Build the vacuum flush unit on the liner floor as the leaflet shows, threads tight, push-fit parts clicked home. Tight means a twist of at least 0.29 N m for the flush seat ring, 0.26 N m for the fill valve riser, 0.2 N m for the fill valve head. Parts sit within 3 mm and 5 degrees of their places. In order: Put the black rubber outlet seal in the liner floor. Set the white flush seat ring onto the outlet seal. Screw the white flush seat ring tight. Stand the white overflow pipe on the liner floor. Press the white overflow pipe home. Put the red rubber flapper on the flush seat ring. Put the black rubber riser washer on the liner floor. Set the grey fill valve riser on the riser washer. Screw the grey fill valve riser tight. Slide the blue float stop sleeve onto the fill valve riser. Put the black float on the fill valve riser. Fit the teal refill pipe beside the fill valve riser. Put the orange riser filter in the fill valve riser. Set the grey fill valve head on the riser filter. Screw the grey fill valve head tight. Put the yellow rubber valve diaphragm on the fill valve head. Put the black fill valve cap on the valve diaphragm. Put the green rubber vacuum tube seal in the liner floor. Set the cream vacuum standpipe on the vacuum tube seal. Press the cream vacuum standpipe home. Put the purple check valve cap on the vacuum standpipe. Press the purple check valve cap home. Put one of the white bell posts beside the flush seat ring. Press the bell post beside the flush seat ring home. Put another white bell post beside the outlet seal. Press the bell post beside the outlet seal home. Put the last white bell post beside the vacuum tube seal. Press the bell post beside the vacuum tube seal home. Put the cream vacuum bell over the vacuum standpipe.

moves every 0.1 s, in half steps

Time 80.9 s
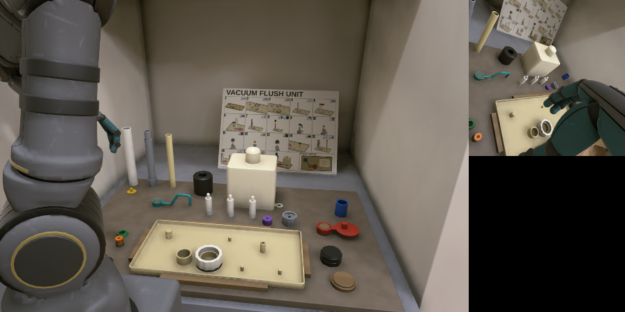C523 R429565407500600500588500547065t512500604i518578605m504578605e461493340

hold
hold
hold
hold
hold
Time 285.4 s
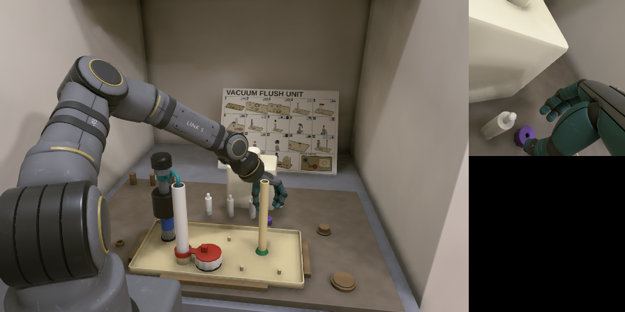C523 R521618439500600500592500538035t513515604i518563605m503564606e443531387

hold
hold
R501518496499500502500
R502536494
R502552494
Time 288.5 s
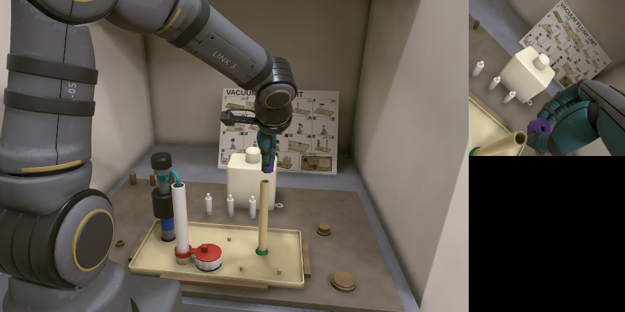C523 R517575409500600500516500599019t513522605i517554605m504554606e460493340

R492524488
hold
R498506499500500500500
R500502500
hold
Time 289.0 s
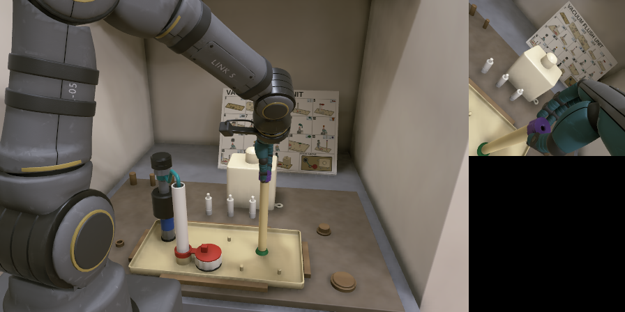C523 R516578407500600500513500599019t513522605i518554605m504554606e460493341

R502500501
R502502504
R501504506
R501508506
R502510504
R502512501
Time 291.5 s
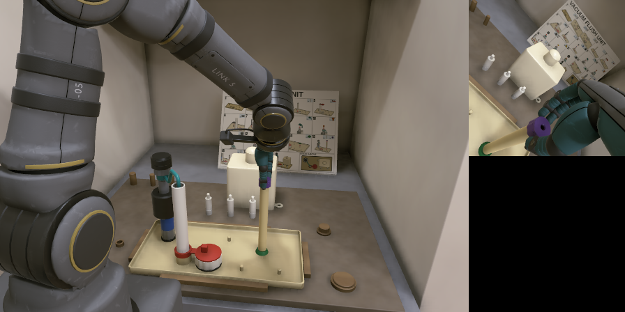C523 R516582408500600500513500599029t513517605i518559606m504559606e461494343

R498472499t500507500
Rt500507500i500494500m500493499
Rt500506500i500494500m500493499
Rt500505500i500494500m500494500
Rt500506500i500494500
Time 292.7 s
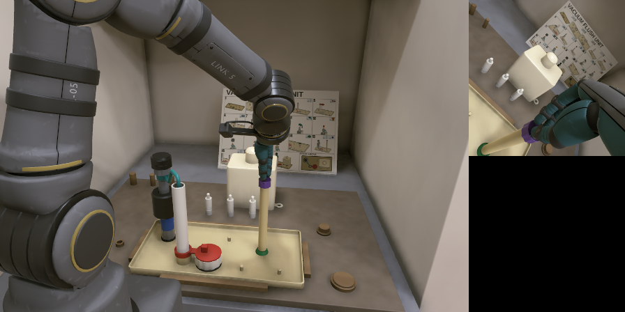C523 R515579407500600500513500599002t513531605i518546606m504547605e461493341

R502510501
R500512500
R500516500
R500522500t500501500
R500526500
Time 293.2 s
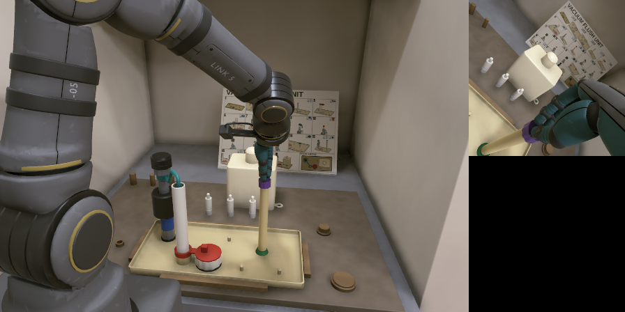C523 R516579407500600500513500599002t513531605i518546605m504547605e461493342

R500528500i500501500
hold
Rt499500500
hold
hold
R500516500500500500500
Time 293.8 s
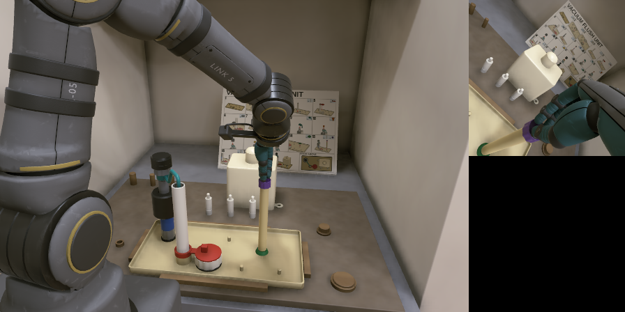C523 R516580407500600501514499599002t513532604i518547605m504547605e461493342

R500500500t499496500i500503500m500503500
R500478500t499495500i500504500m500504501
R499458504i500504500m500503500
R484458523502496501500t500491500i500509500m500507500
R465474546502490501500t501490500i500510500m500510500
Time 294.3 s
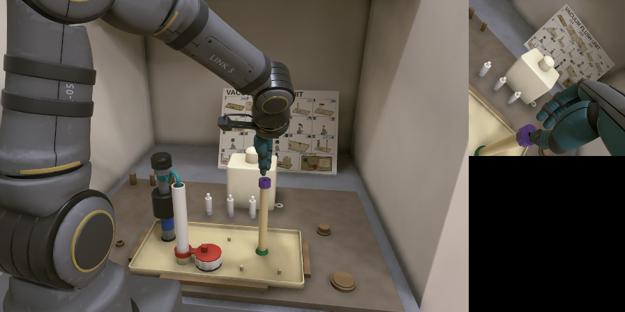C523 R515575408500600501513499599016t512525604i518554605m504553605e460493339

R441504578500480500500
R422528604500472500500i500504500
R409550620500466500500i500501500
R406568624500464500500
R409586620500464500500e504544602
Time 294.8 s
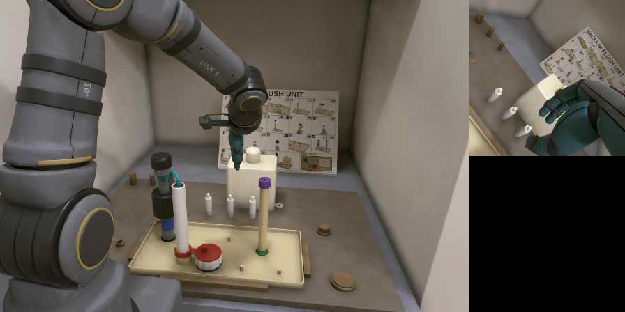C523 R500582428500600500494500600028t513519604i518560605m504560605e460495349

R410602613500464500500e506554606
R414614605500466500500e507562604
R418618596500468500500e511568600
R434610578502472501500e513566585
R449594559502478501500
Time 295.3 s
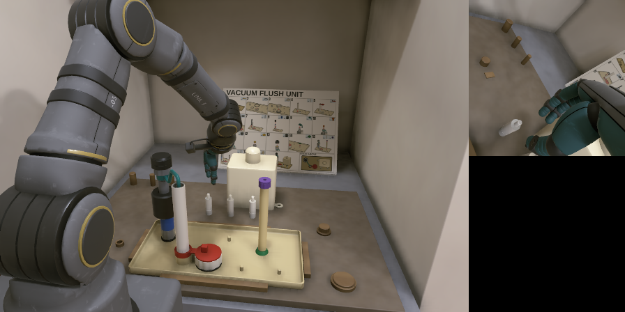C523 R485602446500600499473501596028t513519604i518560605m504560605e461506368

R468566536503486500500
hold
hold
hold
hold
hold
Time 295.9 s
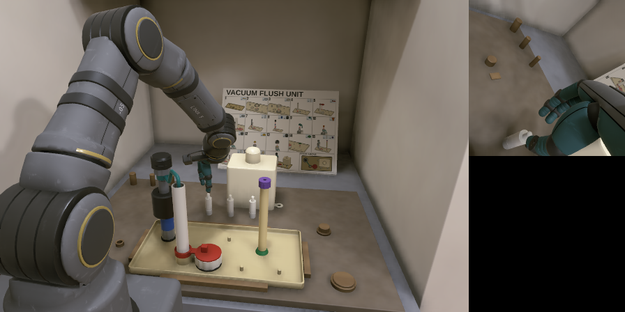C523 R482608449500600500469499595028t513519604i518560605m504560605e463511373

hold
hold
R503498500
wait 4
R501522498
R503542497499498502500
R503560497
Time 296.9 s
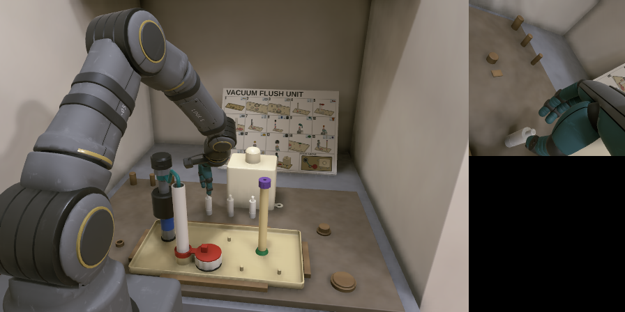C523 R482611449500600500469500595028t513519604i518560605m504560605e463512374

R503562497
R501548498
hold
hold
Rt500503500i500498500m500497500
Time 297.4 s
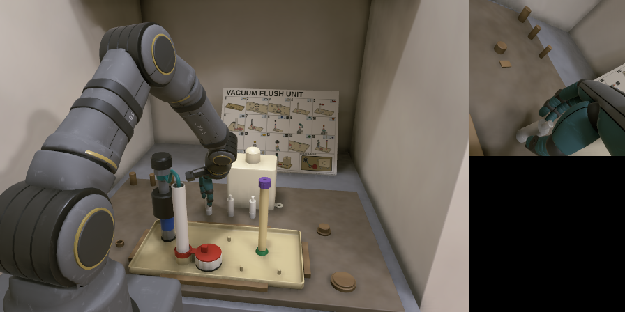C523 R482619449499600500468500595028t513519604i518560605m504560605e466517377

Rt500505500i500496500m500495500
Ri500496500m500495500
Rt500504500i500496500m500495500
Rt500504500i500496500m500495500
Ri500496500m500495500
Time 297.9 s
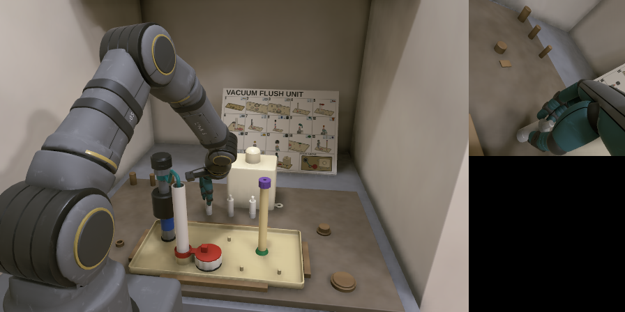C523 R482619449499600500468500595015t513525604i518554605m504552606e466517377

Rt500504500i500495500m500494500
Rt499499500i500495500m500499499
Ri500495500
Rt500504499i500499499m500497499
Rt501510498i500498499m500495499
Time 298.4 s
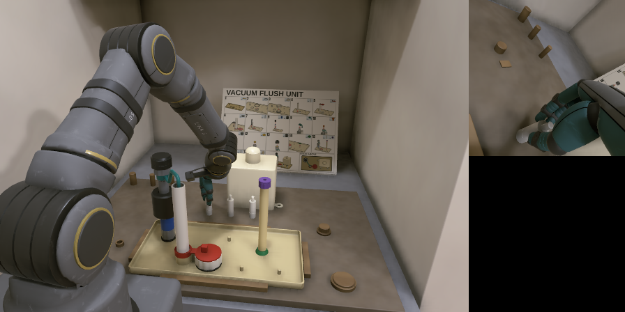C523 R482619449499600500468500595013t513524605i518550605m503550605e466517377

Rt501508498i500499499m500497499
R500496500t501508498i500497499m500497499
R500470500m500496499
R503444497
R514436480t500507498
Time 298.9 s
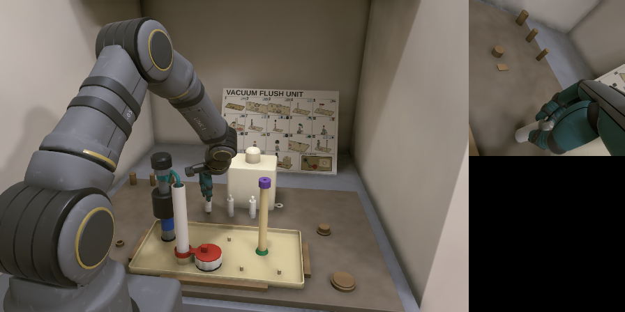C523 R482616449499600500468500595011t513526604i518550605m503550606e465515376

R527442458498502499500
R546450429498504499500
R560456402500506500500
R566466378500510500500
R564478369500514500500
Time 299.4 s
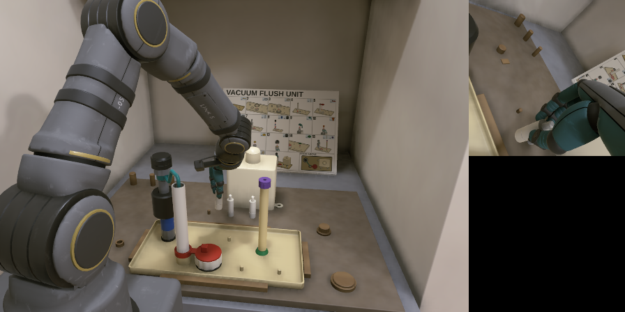C523 R491606434500600500472500596011t513526604i518550605m503550606e466506366

R548498379500518500500t500508498i499495499m501495498
R530516400499520502500t500509497i499495498m501494497
R515538432499516502500
R507550459497512500500t500510497
R504544480m500495498
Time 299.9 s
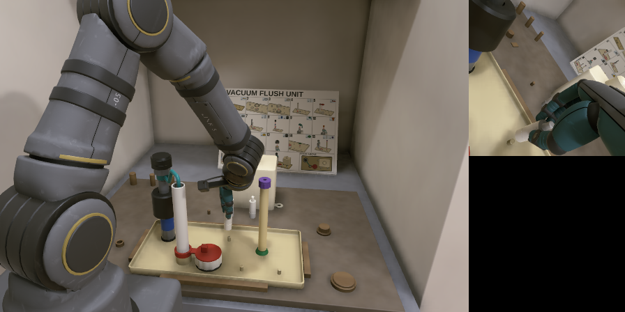C523 R496610418499600500482500598011t513526604i518550605m504549606e469502359

R502528491498504499500
hold
hold
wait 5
R500500503
hold
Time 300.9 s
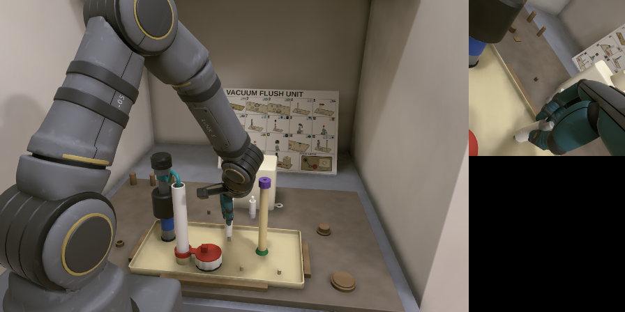C523 R497612417500600500483500599011t513526604i517550605m503549606e470503360

hold
hold
hold
R499500502503500497500
R499504502505500494500
R498506499508500491500
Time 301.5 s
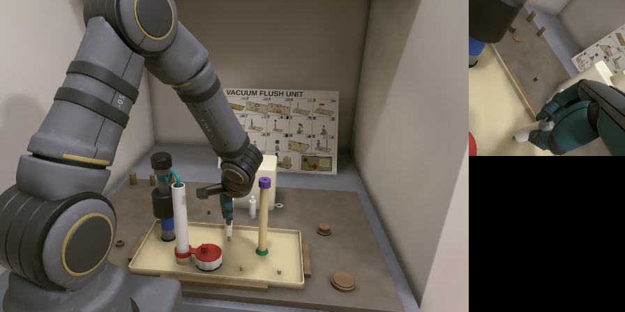C523 R496613418501600501483500599011t513526604i517550605m503549606e470503360

R498510499i500496499m500494497
R501512498
R501512498
R502512501
R500512500
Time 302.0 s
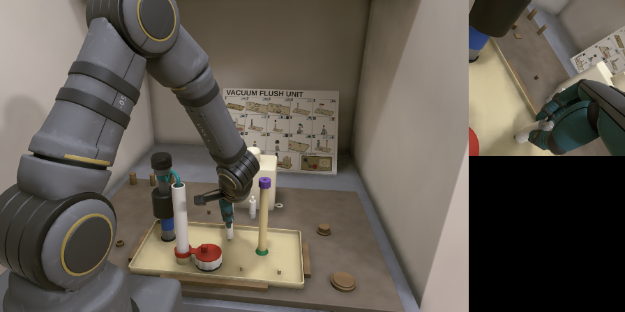C523 R496615418504600503483498599011t513526604i518550605m503549605e470503361

R502512501
R500514500
hold
hold
Rt499509498
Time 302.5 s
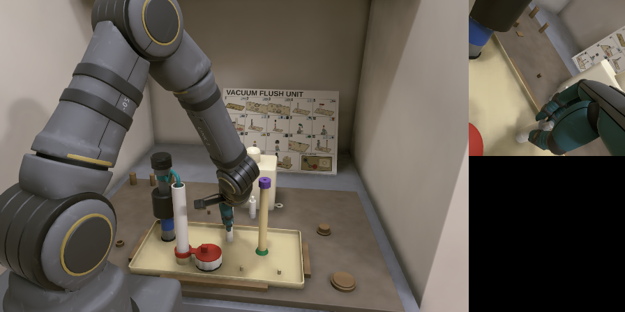C523 R496617418504600503483498599011t513526604i518550605m503549605e471505362

hold
hold
Rt500505499i500498500m500497499
Rt501500500i500501500m500499500
Rt500499500m500501500
